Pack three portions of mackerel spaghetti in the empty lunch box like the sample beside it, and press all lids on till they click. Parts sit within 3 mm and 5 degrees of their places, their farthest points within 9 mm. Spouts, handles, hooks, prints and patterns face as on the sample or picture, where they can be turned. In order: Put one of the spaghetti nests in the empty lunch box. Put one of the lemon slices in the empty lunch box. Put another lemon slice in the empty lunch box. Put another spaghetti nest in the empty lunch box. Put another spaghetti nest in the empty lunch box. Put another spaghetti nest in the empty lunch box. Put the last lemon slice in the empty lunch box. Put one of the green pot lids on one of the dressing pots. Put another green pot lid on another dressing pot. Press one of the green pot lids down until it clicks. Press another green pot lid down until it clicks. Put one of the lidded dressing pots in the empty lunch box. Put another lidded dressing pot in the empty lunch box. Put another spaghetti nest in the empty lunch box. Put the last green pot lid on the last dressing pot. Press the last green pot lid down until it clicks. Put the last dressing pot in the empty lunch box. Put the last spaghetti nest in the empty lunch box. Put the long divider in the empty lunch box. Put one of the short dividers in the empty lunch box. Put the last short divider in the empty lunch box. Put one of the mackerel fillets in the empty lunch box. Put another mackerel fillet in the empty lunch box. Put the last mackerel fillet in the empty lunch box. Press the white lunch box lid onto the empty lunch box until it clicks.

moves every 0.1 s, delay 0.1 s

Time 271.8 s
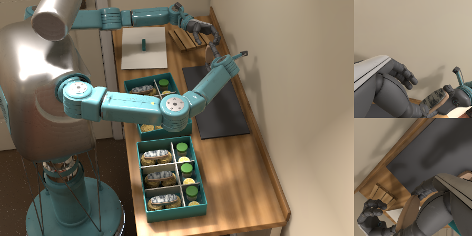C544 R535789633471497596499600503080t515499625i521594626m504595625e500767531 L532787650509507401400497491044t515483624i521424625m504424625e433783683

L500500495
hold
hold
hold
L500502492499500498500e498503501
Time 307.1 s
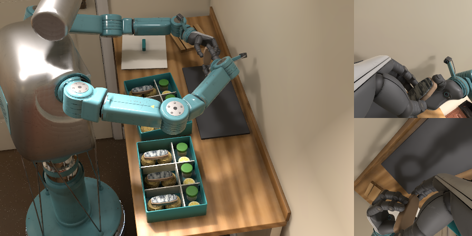C544 R533791633468497595496600502081t515500625i521595625m504596625e500771532 L532791636503504400400496497027t515475624i521433625m504433625e435787677

Rt500501500i500499500m500499500
Rt500499500i500501500m500501500
Rt500499500i500501500m500502500
Rt500499500i500502500m500502500
Rt500498500i500502500m500503500
Rt500492499i500507499m500507500
Rm500506500
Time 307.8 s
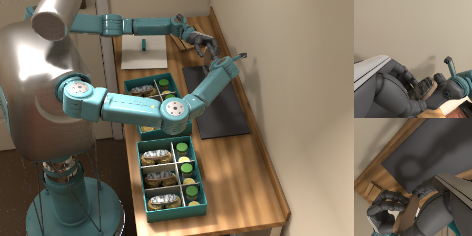C544 R533791633468497595496600502089t515496624i521599625m504600625e500771532 L532791636503504400400496497026t515475624i521433625m504433625e435787677

Ri500504500m500503500
hold
hold
hold
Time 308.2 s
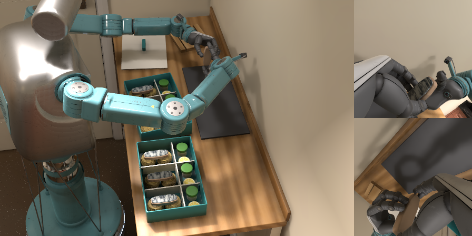C544 R533791633468497595496600502096t515489623i521605624m504604625e500771532 L532791636503504400400496497026t515475624i521433625m504433625e435787677

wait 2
R500500495
R501500485
R502500474499498500500
R501500464497494499500e497495480
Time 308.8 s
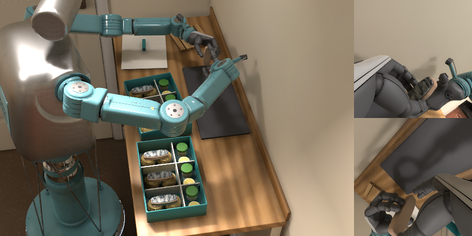C544 R533791628468497595496600502096t515489623i521605625m504604625e500771529 L532791636503504400400496497026t515475624i521433625m504433625e435787677

R497500463495490498500e498490484
R492499470492486496500
R488499478490482495500 L500500503t500491498i500505499m500505498
R486499481489479494500 L499500508501499500500
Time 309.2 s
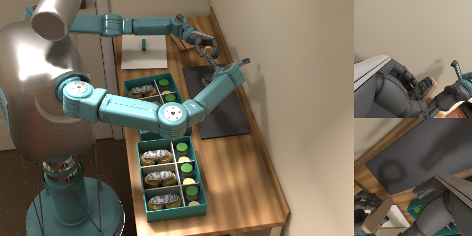C544 R530792614453507588501600492096t515489623i521605625m504604625e499768523 L532791636503504400400496497026t515475624i521433625m504433625e435787677

R485500481489478493500 L498499512502497500500
R483499482490478492500 L495500513503496500500
R484499483491479491500 L493500512505494501500
R485500484491479490500 L492500508507492501500
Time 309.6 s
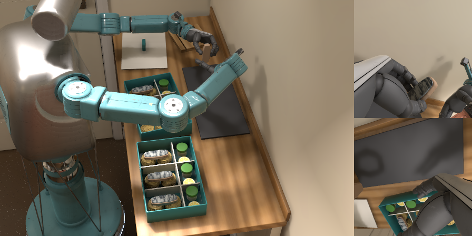C544 R523792605430526567516597480096t515489623i521605625m504604625e500763527 L531791641508508401400496492026t515475624i521433625m504434625e432788681

R487501488492478489500 L491501504508490501500
R489501492493478489500 L489501502509488502500e477489535
R492502495495481490500 L488501501509488502500
R494502497496485491500 L490500500508490502500
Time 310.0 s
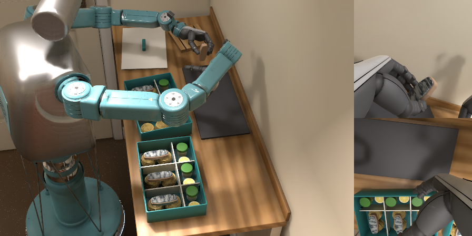C544 R517793599419544539538590478096t515489623i521605625m504604625e500759529 L527792643523521405403496475026t515475624i521433625m504434625e423788694

R495502498497487493500 L492500498506491502500e493466519
R496502498498488494500 L493500499506492502500e498455514
R497502499499490494500 L492501498504495502500e498468509
R497501499499492495500 L493501499503496502500e496494505
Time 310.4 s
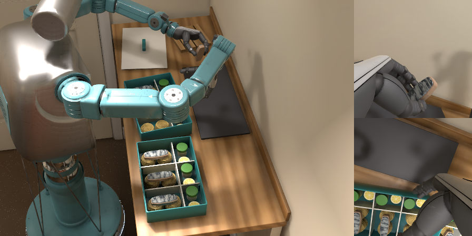C544 R515794597418554521551584483096t515489623i521605625m504604625e501757531 L524793643534531411407497463026t515475624i521433625m504434625e419772704

R497501500499493496500 L495502500503495502500e494513503
R498501500499494496500 L497500502503495502500e494517501
R498501499499494496500 L497500502503495501500
R497501499500493496500 L496500500504495501500
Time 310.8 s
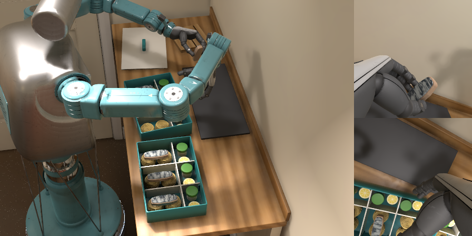C544 R514795597421560512558580488096t515489623i521605625m504604625e501756532 L522793643539535415410496457026t515475624i521433625m504434625e417774705

R496502499500491495500 L495501500505494502500
R494502497500486492500e499494495 L492501499507490504500
R492503496500481488500 L489501499508486506500
R491503496501479487500 L487501499509485506500
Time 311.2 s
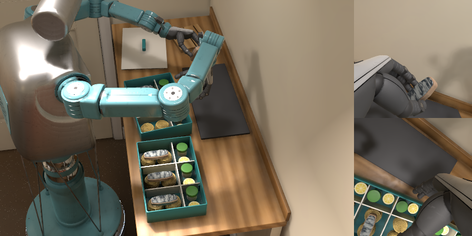C544 R512796595426567498567574499096t515489623i521605625m504604625e500755531 L520794643547544424416496446026t515475624i521433625m504434625e415780705

R491504496502479487500 L488501500510486507500e506496497
R490504496503479488500 L488502500509486508500e510491495
R490504495504479488500 L488501499509485508500e513491492
R490504495505479488500 L488501499508485508500e515492490
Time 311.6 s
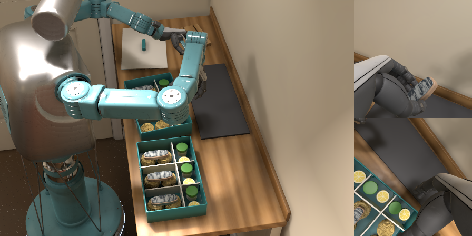C544 R509798593444581480577559524096t515489623i521605625m504604625e500754527 L515795644557559442430497428026t515475624i521433625m504434625e417780703

R490504494506479489500 L488502499508485509500e517491488
R490504494507479489500 L489503499507485510500e519490485
R490504494508479490500 L489502498507486510500
R490504493508479491500 L489502499506486511500e519485483
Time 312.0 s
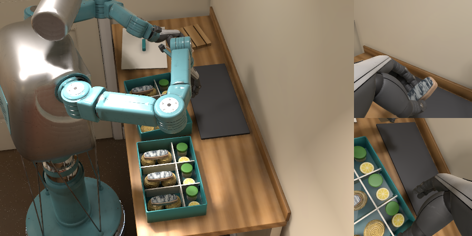C544 R505801590467591474573542554096t515489623i521605625m504604625e498755518 L510796644559571462449497414026t515475624i521433625m504434625e424776698

R491504493509479491500 L489503499506485511500e519484482
R491505493510479492500 L489502499505485511500
R490505492511479493500 L489503499504485511500t499491498i500504499m501505498e516489480
R491505492511479494500 L490502500504485512500e515482480
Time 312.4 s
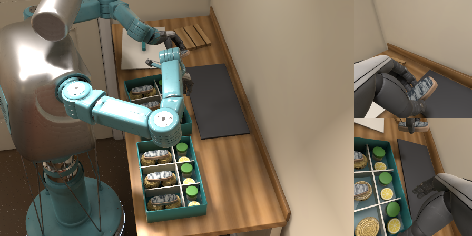C544 R502803588487597480556524579096t515489623i521605625m504604625e494758507 L505798644553583480469498405026t515475624i521433625m504434625e432771691

R491505493511479495500 L490502500503486512500e513476482
R492504493511481496500 L490502500502486512500e512475482
R494504494510484497500 L490503500502485512500e510478482
R496503495508487498500 L490502500502485512500e509477481
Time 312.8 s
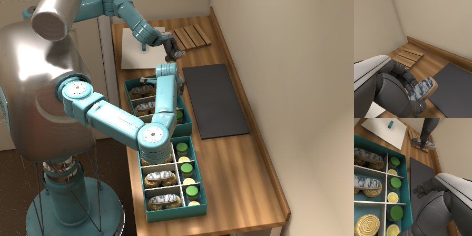C544 R499805585498600494531506595096t515489623i521605625m504604625e486761494 L500799645540591494490498400026t514475624i521434625m504433625e437762683

R497502496505491499500 L491502500501485511500e507475482
L491502501500486511500e505477484
L491502501499486512500e504480484
L491503501498486512500e503484485
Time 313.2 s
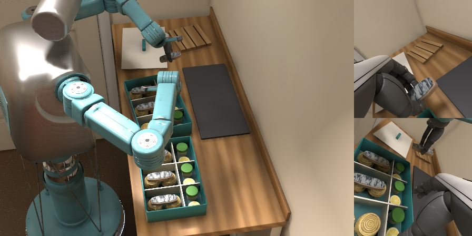C544 R498805584500600500521500598096t515489623i521605625m504604625e482762489 L495800646525597503513499401026t514475624i521434625m505433625e441752675

L491503501498487510500e503487486
L492502501498488509500e501489489
L493502501498489508500e502492489
L494504501498491507500e502497492
